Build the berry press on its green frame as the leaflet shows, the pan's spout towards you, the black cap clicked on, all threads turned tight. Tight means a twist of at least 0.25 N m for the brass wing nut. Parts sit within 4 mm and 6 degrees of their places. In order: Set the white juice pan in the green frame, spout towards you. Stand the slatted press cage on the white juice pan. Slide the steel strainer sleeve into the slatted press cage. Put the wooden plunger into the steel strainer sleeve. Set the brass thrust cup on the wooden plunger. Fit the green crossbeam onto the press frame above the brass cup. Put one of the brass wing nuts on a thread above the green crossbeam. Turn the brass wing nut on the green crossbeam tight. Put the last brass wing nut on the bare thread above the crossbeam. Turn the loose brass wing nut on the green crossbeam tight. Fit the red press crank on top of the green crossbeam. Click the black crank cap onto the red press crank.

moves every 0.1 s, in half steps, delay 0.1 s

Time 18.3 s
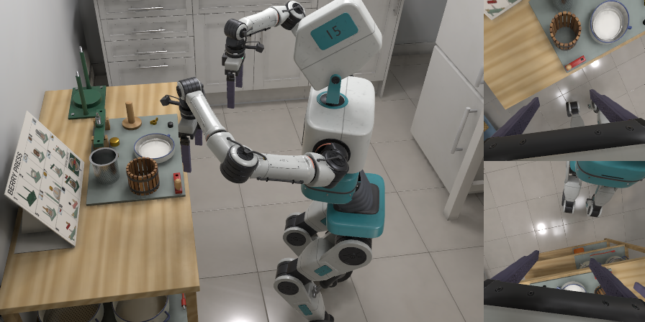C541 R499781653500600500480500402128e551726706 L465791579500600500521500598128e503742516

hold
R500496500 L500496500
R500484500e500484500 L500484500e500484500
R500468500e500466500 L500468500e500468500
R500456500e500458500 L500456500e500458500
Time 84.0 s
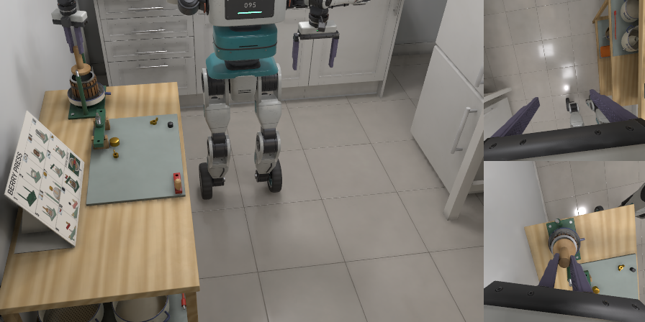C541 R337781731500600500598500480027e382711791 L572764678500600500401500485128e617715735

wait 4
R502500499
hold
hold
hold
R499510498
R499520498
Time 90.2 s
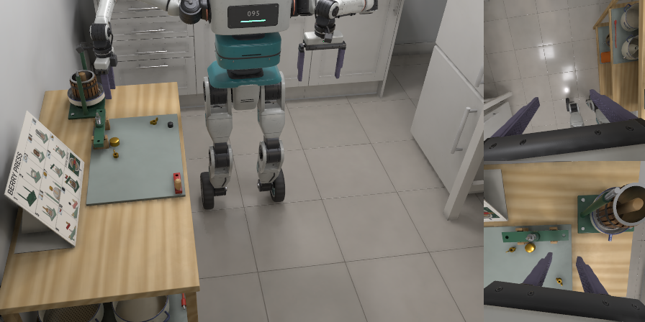C541 R375805689500600500503500600061e380723762 L575764656500600500401500485128e621715712

B556500500
B549500500
B539500500
B526500500
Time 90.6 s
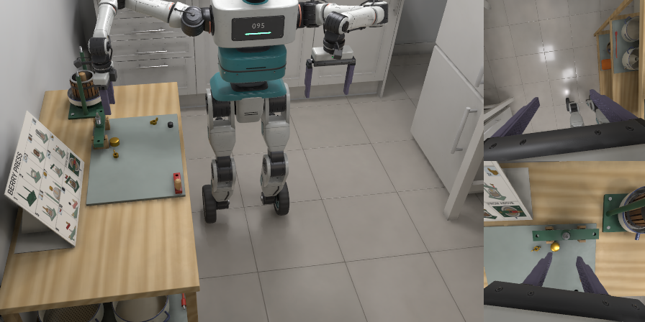C541 R379805664500600501503499600061e384723738 L579764631500600500401500484128e625715688

B512500500
hold
hold
hold
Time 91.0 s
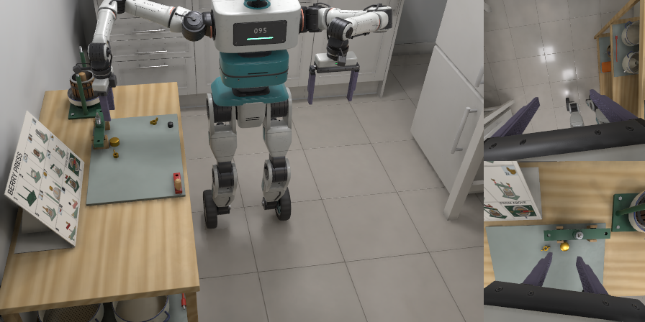C541 R380805657500600501503499600061e385723730 L580764624500600500401500485128e626715681

hold
hold
hold
R500512500
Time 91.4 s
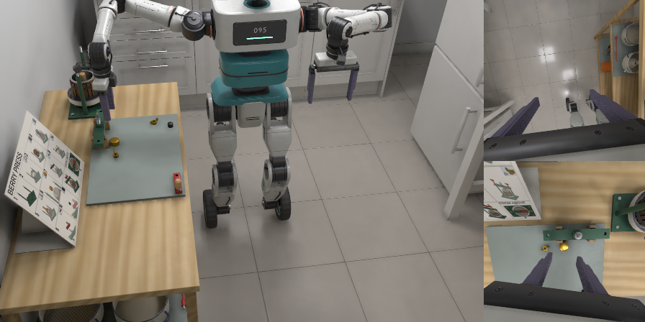C541 R380805657500600500503500600061e385723731 L580764624500600500401500485128e626715681

R499526498
R499546498
R499562498
R500570500
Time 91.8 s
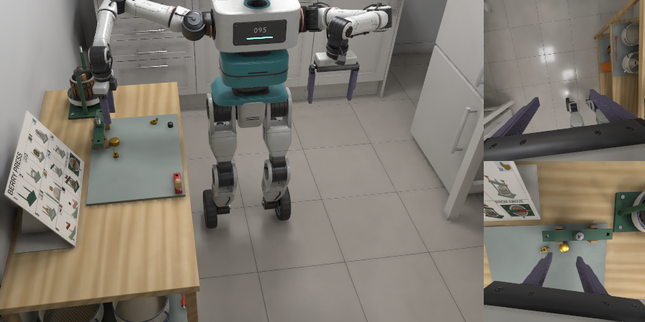C541 R380811657500600500503500600061e384724729 L580764624500600500401500485128e626715681

R500572500
R500572500
R500570500
R500564500
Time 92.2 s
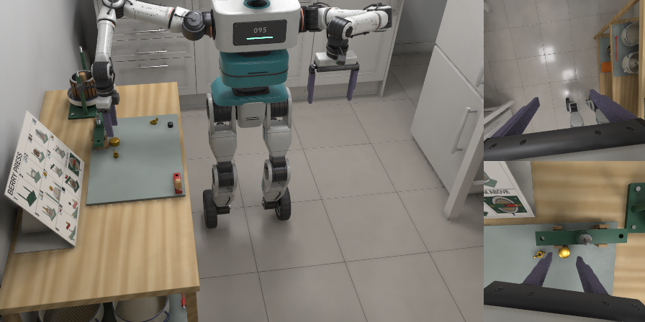C541 R380826657500600500503500600061e383726724 L580764624500600500401500485128e626715681

R500556500
R500540500
R500526500
R500512500
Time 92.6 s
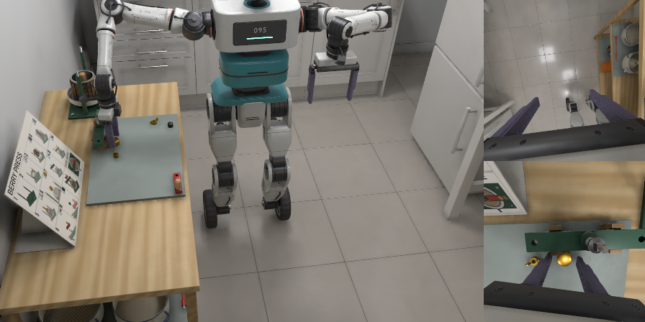C541 R380839657500600501503499600061e382729719 L580764624500600500401500484128e626715681

hold
R500500500
hold
hold
R500500500500500500461
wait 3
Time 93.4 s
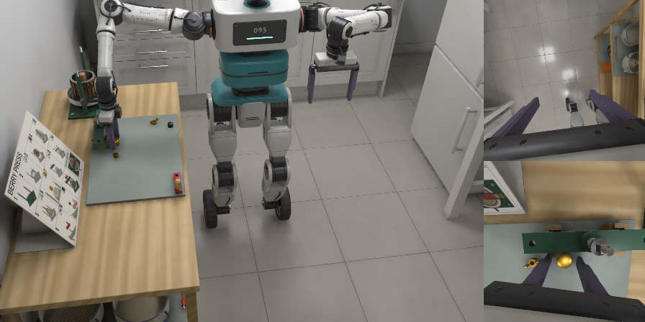C541 R380840657500600500503500600061e382730718 L580764624500600500401500485128e626715681

hold
hold
R500494500e499506508
R500484500e500502513
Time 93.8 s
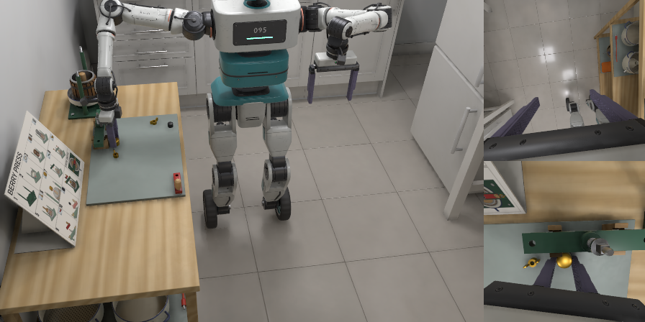C541 R380840657500600500503500600037e382730719 L580764624500600500401500485128e626715681

R500466500
R500444500
R500422500
R500406500
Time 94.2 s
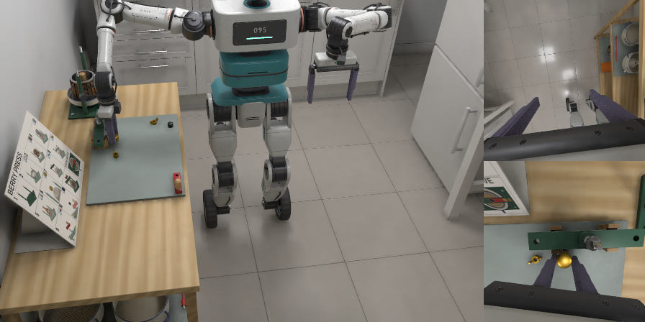C541 R380831657500600500503500600037e383727724 L580764624500600500401500485128e626715681

R497400502
R492398509
R479404522500512500500e512484537
R462416536500534500500
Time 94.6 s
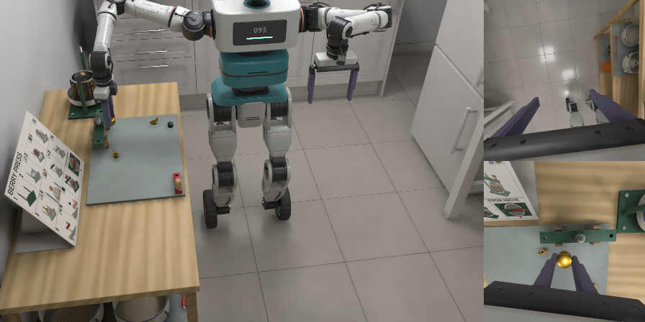C541 R378809658500600500504500600037e385722732 L580764624500600500401500484128e626715681

R448432550499550498500
R437444558500554500500
R432450562500554500500
R433452564502554499500e518484532
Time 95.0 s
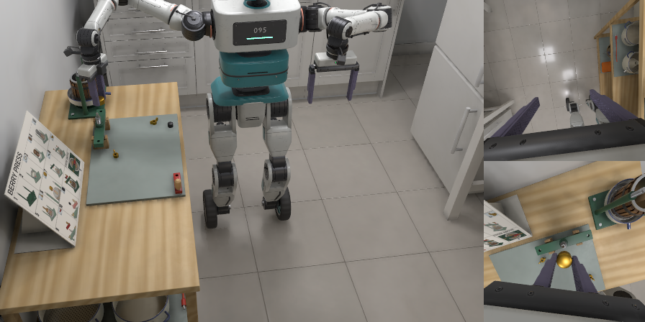C541 R368796668500600499535501594037e389718740 L580764624500600500401500485128e626715681

R432454565500554500500e517486527
R432458565501552502500e515486522
R435464562501550502500
R443474553501546502500
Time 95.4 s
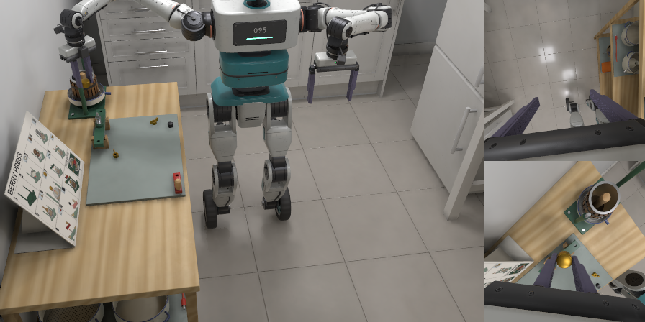C541 R353786682500600499569500572037e392715746 L580764624500600500401500485128e626715681

R457484542501536502500
R474492526501524502500
R487498513500514500500
R495500504500506500500
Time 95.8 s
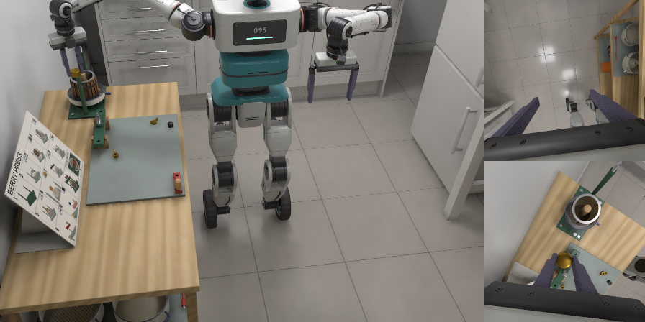C541 R343782692500600500587500549037e394713747 L580764624500600500401500485128e626715681

hold
hold
B496500500
B485500500
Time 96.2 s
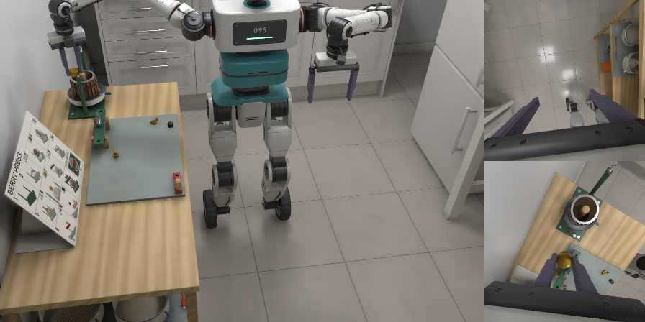C541 R343782692500600500588500548037e394713747 L580764624500600500401500484128e626715681

B470500500
B456500500
B447500500
B443500501
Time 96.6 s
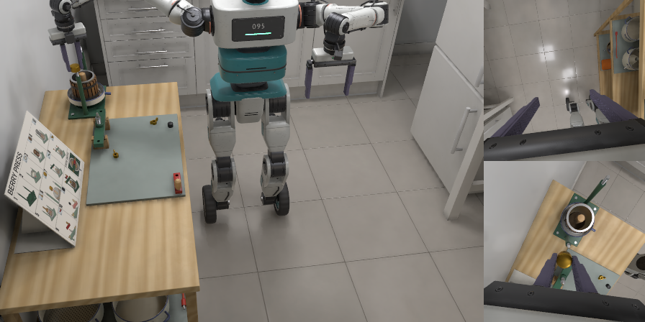C541 R341782706500600500588500548037e391713765 L578764638500600500401500485128e623715699

B445500501
B453500500
B465500500
B479500500
